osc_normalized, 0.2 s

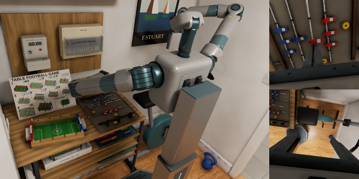R 462 -389 1376, 0 0 -100, 0 -100 0, 128. L 592 151 895, 1 0 -100, -100 5 -1, 5. Base. Camera -569 806 1903, 65 -54 -53, -57 -81 14

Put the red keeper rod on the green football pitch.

[0.000, 0.000, 0.000, 0.000, 0.000, 0.000, -1.00, -0.039, 0.303, 0.128, -0.006, 0.000, -0.260, 1.00, 0.000, 0.000, 0.000]
